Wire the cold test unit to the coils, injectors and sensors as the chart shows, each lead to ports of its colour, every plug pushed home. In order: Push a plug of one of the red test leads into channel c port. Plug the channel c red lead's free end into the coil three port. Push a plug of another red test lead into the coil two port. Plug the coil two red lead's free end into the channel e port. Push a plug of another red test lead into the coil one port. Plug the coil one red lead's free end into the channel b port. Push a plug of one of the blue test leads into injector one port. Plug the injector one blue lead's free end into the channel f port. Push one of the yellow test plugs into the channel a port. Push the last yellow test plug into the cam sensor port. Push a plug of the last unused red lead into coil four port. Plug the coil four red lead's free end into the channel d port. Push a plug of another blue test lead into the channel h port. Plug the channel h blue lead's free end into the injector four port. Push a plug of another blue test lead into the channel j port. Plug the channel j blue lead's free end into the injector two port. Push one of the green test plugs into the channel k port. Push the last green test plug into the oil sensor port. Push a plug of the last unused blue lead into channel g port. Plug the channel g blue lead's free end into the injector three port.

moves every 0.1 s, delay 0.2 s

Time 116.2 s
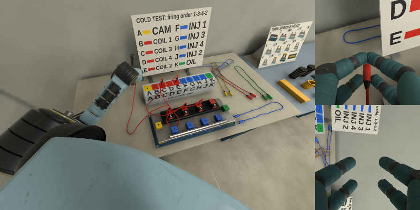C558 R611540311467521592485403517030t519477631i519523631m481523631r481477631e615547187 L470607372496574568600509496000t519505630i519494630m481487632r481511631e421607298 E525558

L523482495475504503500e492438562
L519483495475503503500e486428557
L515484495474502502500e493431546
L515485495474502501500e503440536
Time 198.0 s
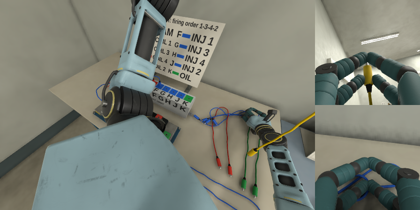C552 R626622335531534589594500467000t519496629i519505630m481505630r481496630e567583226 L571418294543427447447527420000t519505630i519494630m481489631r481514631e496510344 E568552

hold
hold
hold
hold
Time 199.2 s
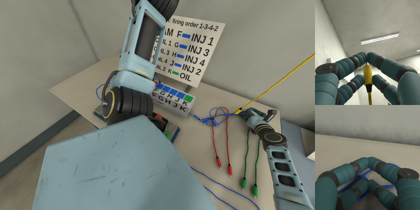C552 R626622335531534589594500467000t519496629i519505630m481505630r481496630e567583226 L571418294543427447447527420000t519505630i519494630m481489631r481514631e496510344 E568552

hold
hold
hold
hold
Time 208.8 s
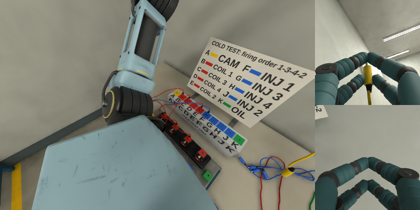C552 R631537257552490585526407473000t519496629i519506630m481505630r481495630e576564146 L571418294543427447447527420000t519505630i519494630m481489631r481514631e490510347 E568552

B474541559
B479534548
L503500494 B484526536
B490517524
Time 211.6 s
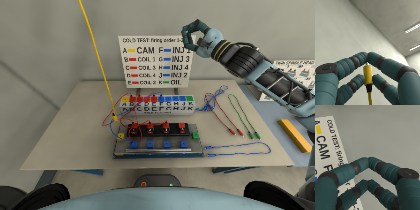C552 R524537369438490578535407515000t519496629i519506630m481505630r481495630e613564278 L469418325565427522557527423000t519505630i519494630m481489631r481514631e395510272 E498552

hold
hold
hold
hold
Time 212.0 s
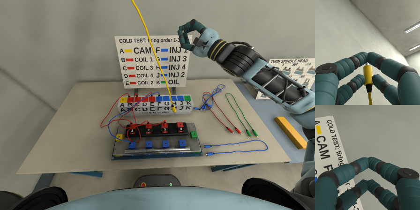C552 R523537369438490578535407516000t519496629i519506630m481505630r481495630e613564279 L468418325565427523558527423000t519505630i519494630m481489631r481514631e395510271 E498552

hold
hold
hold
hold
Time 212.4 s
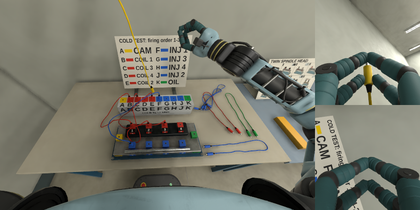C552 R523537369438490578535407516000t519496629i519506630m481505630r481495630e613564279 L468418325565427523558527423000t519505630i519494630m481489631r481514631e395510271 E498552

hold
hold
hold
hold
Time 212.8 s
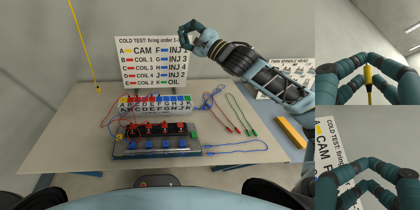C552 R523537369438490578535407516000t519496629i519506630m481505630r481495630e613564279 L468418325565427523558527423000t519505630i519494630m481489631r481514631e395510271 E498552

hold
hold
hold
hold
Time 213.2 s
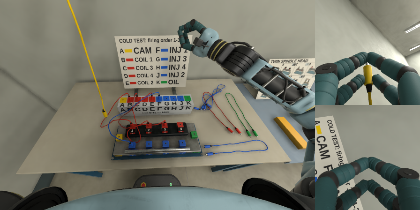C552 R523537369438490578535407516000t519496629i519506630m481505630r481495630e613564279 L468418325565427523558527423000t519505630i519494630m481489631r481514631e395510271 E498552

hold
hold
hold
hold
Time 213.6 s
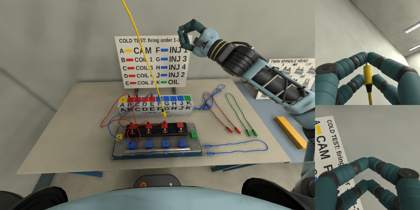C552 R523537369438490578535407516000t519496629i519506630m481505630r481495630e613564279 L468418325565427523558527423000t519505630i519494630m481489631r481514631e395510271 E498552

hold
hold
hold
hold
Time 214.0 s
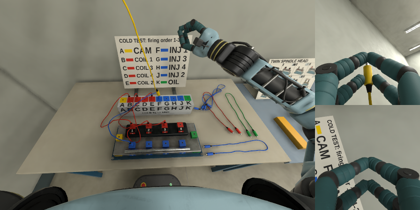C552 R523537369438490578535407516000t519496629i519506630m481505630r481495630e613564279 L468418325565427523558527423000t519505630i519494630m481489631r481514631e395510271 E498552

hold
hold
hold
hold
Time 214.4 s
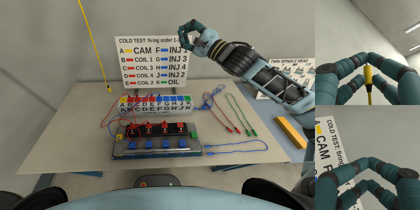C552 R523537369438490578535407516000t519496629i519506630m481505630r481495630e613564279 L468418325565427523558527423000t519505630i519494630m481489631r481514631e395510271 E498552

hold
hold
hold
hold
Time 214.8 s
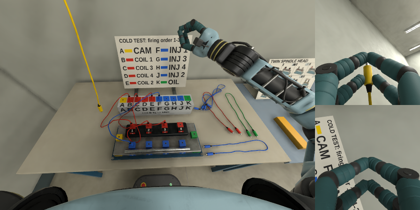C552 R523537369438490578535407516000t519496629i519506630m481505630r481495630e613564279 L468418325565427523558527423000t519505630i519494630m481489631r481514631e395510271 E498552

hold
hold
hold
hold
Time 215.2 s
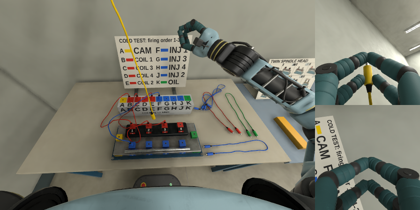C552 R523537369438490578535407516000t519496629i519506630m481505630r481495630e613564279 L468418325565427523558527423000t519505630i519494630m481489631r481514631e395510271 E498552

hold
hold
hold
hold
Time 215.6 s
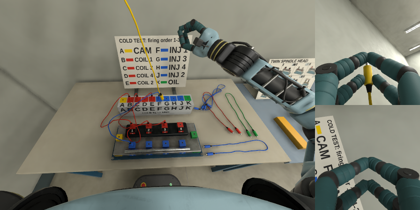C552 R523537369438490578535407516000t519496629i519506630m481505630r481495630e613564279 L468418325565427523558527423000t519505630i519494630m481489631r481514631e395510271 E498552

L496500500
L492500502499499499500
L487500504499498498500
L484501506499497498500
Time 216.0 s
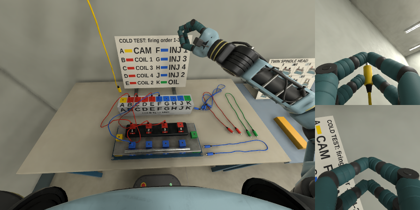C552 R523537369438490578535407516000t519496629i519506630m481505630r481495630e613564279 L468418325565427523558527423000t519505630i519494630m481489631r481514631e394510271 E498552

L481501508498497497500
L479502509498497497500
L475502511498496496500
L472503512497495496500
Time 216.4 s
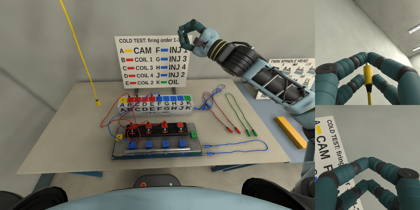C552 R523537369438490578535407516000t519496629i519506630m481505630r481495630e613564279 L462418328562426526561524424000t519505630i519494630m481489631r481514631e393512271 E498552

L468503514497495495500
L465503516497494495500
L461503518496493494500
L458503520496492494500
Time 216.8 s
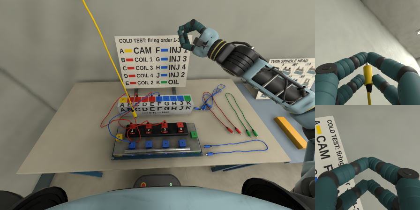C552 R523537369438490578535407516000t519496629i519506630m481505630r481495630e613564279 L451420334556423532566518427000t519505630i519494630m481489631r481514631e390515270 E498552

L454504522495492493500
L451504523495491492500
L448504525494490491500
L446505526494489491500
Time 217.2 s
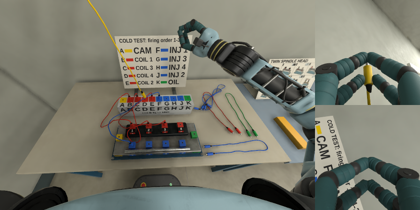C552 R523537369438490578535407516000t519496629i519506630m481505630r481495630e613564279 L438421341548422540573510432000t519505630i519494630m481489631r481514631e387518270 E498552

L445506526494489491500
L446508526494490492500
L449510524493490492500
L452512522493491493500
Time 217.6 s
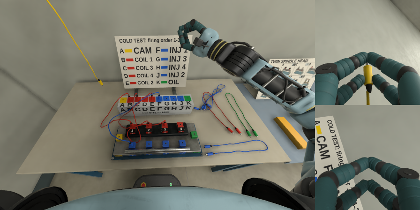C552 R523537369438490578535407516000t519496629i519506630m481505630r481495630e613564279 L419423350534421550581498441000t519505630i519494630m481489631r481514631e386521270 E498552

L455516519493491494500
L458520517493492495500
L462524515492492495500
L465527513492493496500
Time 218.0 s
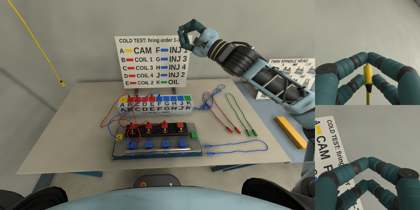C552 R523537369438490578535407516000t519496629i519506630m481505630r481495630e613564279 L403428359523423560586487451000t519505630i519494630m481489631r481514631e385523270 E498552

L468531511492494497500
L472535509491495497500
L475538506491496498500
L478541503490496498500
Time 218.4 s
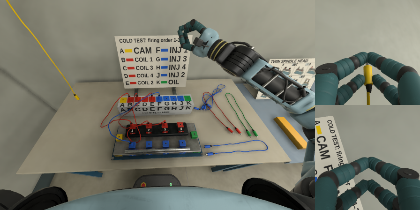C552 R523537369438490578534407516000t519496629i519506630m481505630r481495630e613564279 L390439364514429569589478460000t519505630i519494630m481489631r481514631e381528268 E498552

L481544499490497498500e486532490
L483546495489497498500e486535487
L485548490488497499500e486534481
L487549485488498499500e486527472
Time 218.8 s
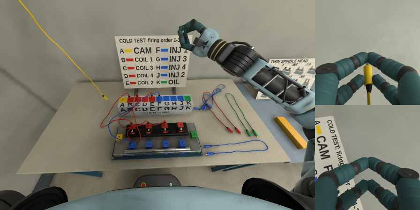C552 R523537369438490578534407516000t519496629i519506630m481505630r481495630e613564279 L383452366510436576590472466000t519505630i519494630m481489631r481514631e376539265 E498552

L490551482487498499500e486521462
L492553480487499499500
L493553479486499498500
L492554478485499497500
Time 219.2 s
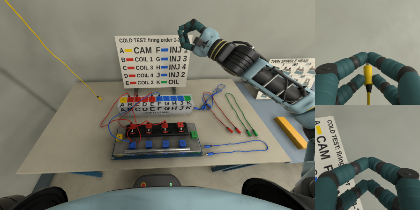C552 R523537369438490578534407516000t519496629i519506630m481505630r481495630e613564279 L378469361506448585590466473000t519505630i519494630m481489631r481514631e372546253 E498552

L491552477484498497500
L490551475484497496500
L489547471483497496500
L487545468482497495500
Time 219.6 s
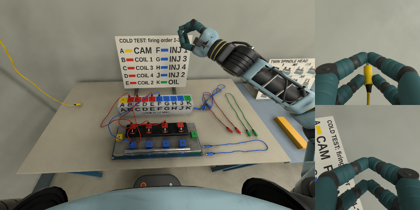C552 R523537370438490578534407516000t519496629i519506630m481505630r481495630e613564279 L373490354502465594589459483000t519505630i519494630m481489631r481514631e370548236 E498552

L486542466480497495500
L486541467479497495500e510497460
L489540471478498496500
L491540476477499496500
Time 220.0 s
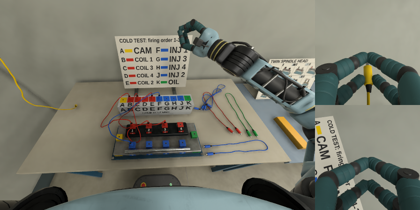C552 R523537370438490578534407515000t519496629i519506630m481505630r481495630e613564279 L368503344497482598588452494000t519505630i519494630m481489631r481514631e373546220 E498552

L494541481476501497500
L496539484476501497500
L497538486476502498500
L498536488476502498500
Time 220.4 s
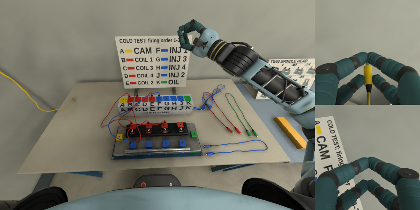C552 R523537370438490578535407516000t519496629i519506630m481505630r481495630e613564279 L365518337495509600586449508000t519505630i519494630m481489631r481514631e375546213 E498552

L497535489475503499500
L498533490475503499500
L498531491476503499500
L499530492476503500500
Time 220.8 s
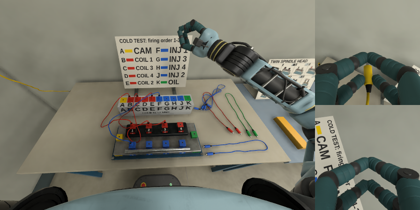C552 R523537370438490578535407516000t519496629i519506630m481505630r481495630e613564279 L364531333498536593585451520000t519505630i519494630m481489631r481514631e375545214 E498552

L499528492476503500500
L499526493476503501500
L500525494476503502500
L501525494476503503500
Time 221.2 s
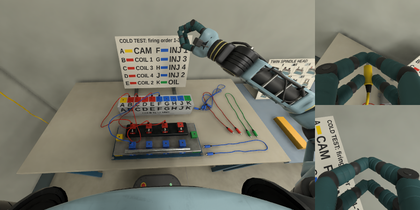C552 R523537370438490578534407516000t519496629i519506630m481505630r481495630e613564279 L363542330502560580586458530000t519505630i519494630m481489631r481513631e373543220 E498552

L501523495477503504500
L502522495477503505500
L504521496478503506500
L508520496478504507500
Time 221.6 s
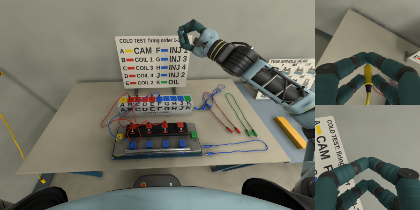C552 R523537370438490578534407516000t519496629i519506630m481505630r481495630e613564279 L363551328502579561588470536000t519505630i519494630m481489631r481513631e371544229 E498552

L513519497479506508500
L517518497480507509500
L523518496482510510500
L527517496484512510500
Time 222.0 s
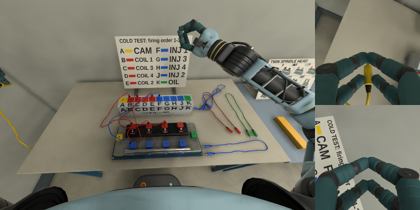C552 R523537370438490578534407516000t519496629i519506630m481505630r481495630e613564279 L365559327498592539592487536000t519505630i519494630m481489631r481513631e370547241 E498552

L532516495485514510500
L535516495486515510500
L537516495486516511500
Re500499501 L537517496487517511500e504502521
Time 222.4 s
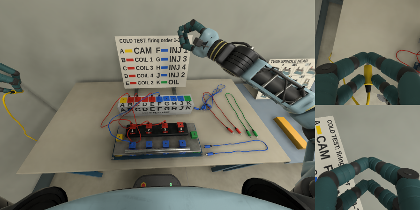C552 R523537370438490578534407516000t519496629i519506630m481505630r481495630e613564279 L374565325491597522597504524000t519505630i519494630m481489631r481513631e371551248 E498552

Re500498501 L536517495487517511500e504494517
L536516494488517510500e504488514
Re499501501 L536516493488517509500e504487514
L536516493489518509500e505488516
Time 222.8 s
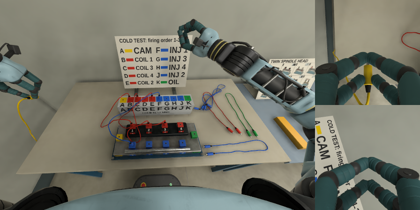C552 R523537370438490578535407515000t519496629i519506630m481505630r481495630e613564279 L386571323481598510598519503000t519505630i519494630m481489631r481513631e372550254 E498552

L537517492489519508500e506491518
L539518492490520507500e507491519
L540519491490520506500
L541520491490520505500
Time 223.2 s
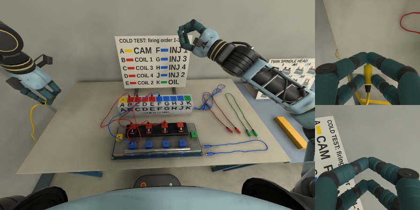C552 R523537370438490578535407516000t519496629i519506630m481505630r481495630e613564279 L398576321471596502594529479000t519505630i519494630m481489631r481513631e373546260 E498552

L542520490490521504500
L543521490490521503500e512495526
L544521489491521503500e514489526
L543520489491520502500e515488526
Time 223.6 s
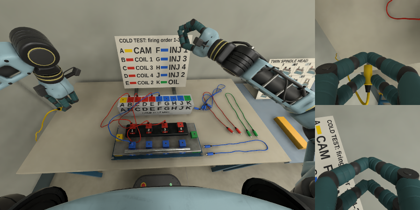C552 R523537370438490578535407515000t519496629i519506630m481505630r481495630e613564279 L413584318465593499582530451000t519505630i519494630m481489631r481512631e377545268 E498552

L530514491493514501500e512491519
L516507495e507493510
L505502497e502498503
L501500498500501499500e500499500
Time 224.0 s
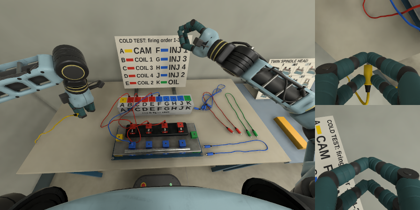C552 R523537369438490578535407516000t519496629i519506630m481505630r481495630e613564279 L424590315462592498571528435000t519505630i519494630m481490631r481512631e381542275 E498552

hold
hold
L516509496497506499500e508494510
L531519493493512499500e515494521
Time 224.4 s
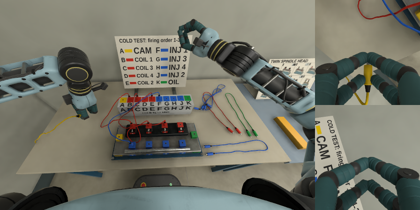C552 R523537369438490578535407515000t519496629i519506630m481505630r481495630e613564279 L425590315463593498570527434000t519505630i519494630m481490631r481512631e381541275 E498552

L542528490490516497500e524497530
L545533489489515496500
L543536489488512494500
L538537490489509493500
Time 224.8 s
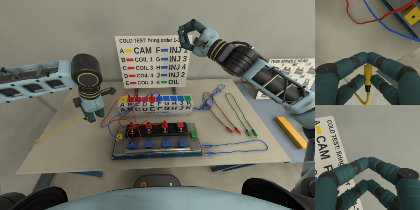C552 R523537370438490578535407516000t519496629i519506630m481505630r481495630e613564279 L436598313464593495560519422000t519505630i519494630m481490631r481512631e387540283 E498552

L531535492490506493500
L524530494492504493500
L517522495494502495500
L511515497496501496500
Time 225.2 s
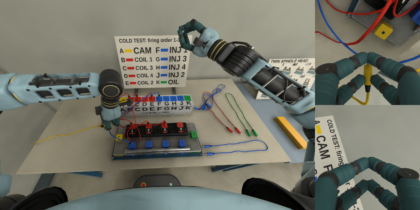C552 R523537369438490578535407516000t519496629i519506630m481505630r481495630e613564279 L447609310468594487554506416000t519505630i519494630m481490631r481512631e394545291 E498552

L506508498
hold
L501501499
hold
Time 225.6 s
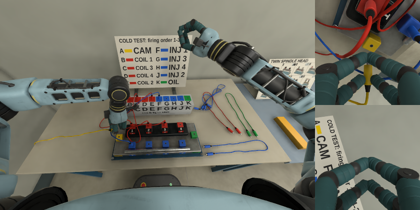C552 R523537369438490578535407516000t519496629i519506630m481505630r481495630e613564278 L451614309472594483553500415000t519505630i519494630m481490631r481512631e396548292 E498552

hold
hold
hold
hold
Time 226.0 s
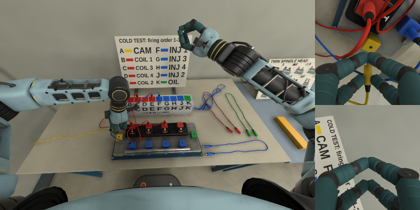C552 R523537369438490578535407516000t519496629i519506630m481505630r481495630e613564279 L451614309472594483553500415000t519505630i519494630m481490631r481512631e396548292 E498552

L499499499
L498499499
hold
hold
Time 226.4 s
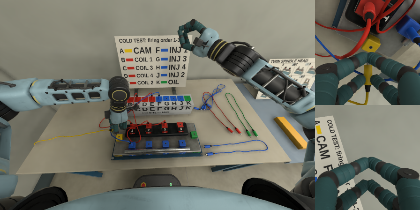C552 R523537369438490578535407516000t519496629i519506630m481505630r481495630e613564279 L451614309472595483553500415000t519505630i519494630m481490631r481512631e396548292 E498552

hold
hold
hold
hold
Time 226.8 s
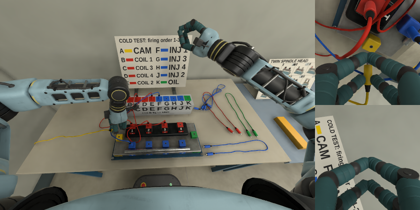C552 R523537369438490578535407516000t519496629i519506630m481505630r481495630e613564279 L450614309472595483553500415000t519505630i519494630m481490631r481512631e395548292 E498552

hold
hold
hold
hold
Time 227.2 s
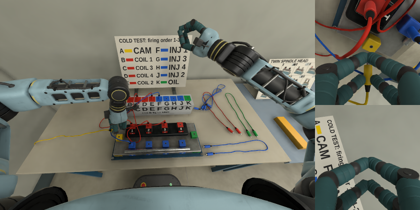C552 R523537369438490578535407516000t519496629i519506630m481505630r481495630e613564279 L450614309472595483553500415000t519505630i519494630m481490631r481512631e395548292 E498552

hold
hold
Lt500490495i500515492m500512494
hold
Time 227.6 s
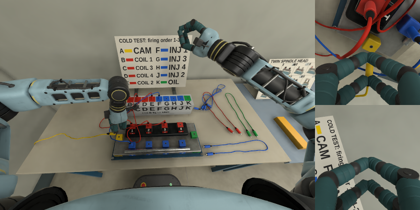C552 R523537369438490578535407516000t519496629i519506630m481505630r481495630e613564279 L450614309472594483553500415000t519505630i519494630m481495629r481506629e395548292 E498552

hold
hold
hold
hold
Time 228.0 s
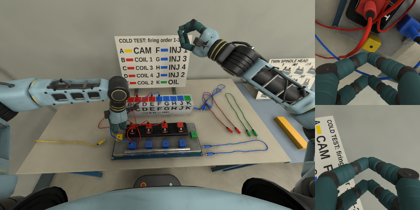C552 R523537369438490578535407516000t519496629i519506630m481505630r481495630e613564279 L450614309472594483553500415000t519505630i519494630m481495629r481507629e395548292 E498552

hold
hold
hold
hold
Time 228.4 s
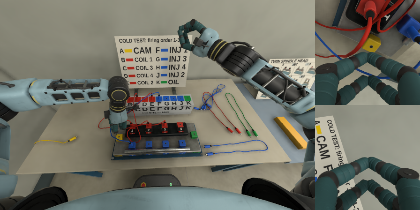C552 R523537369438490578535407516000t519496629i519506630m481505630r481495630e613564279 L450614309472594483553500415000t519505630i519494630m481495629r481507629e395548292 E498552

hold
hold
hold
hold
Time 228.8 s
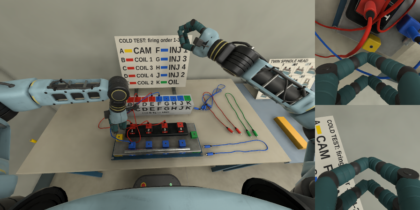C552 R523537369438490578535407516000t519496629i519506630m481505630r481495630e613564279 L450614309472594483553500415000t519505630i519494630m481495629r481507629e395548292 E498552

hold
hold
hold
hold
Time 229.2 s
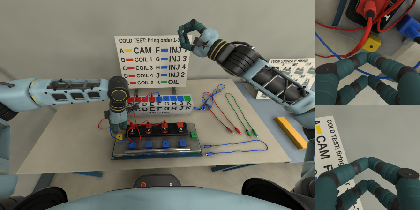C552 R523537369438490578535407516000t519496629i519506630m481505630r481495630e613564279 L450614309472594483553500415000t519505630i519494630m481495629r481507629e395548292 E498552

hold
hold
hold
hold
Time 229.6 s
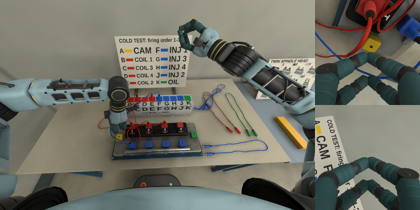C552 R523537369438490578535407516000t519496629i519506630m481505630r481495630e613564279 L450614309472594483553500415000t519505630i519494630m481495629r481507629e395548292 E498552

hold
hold
hold
hold
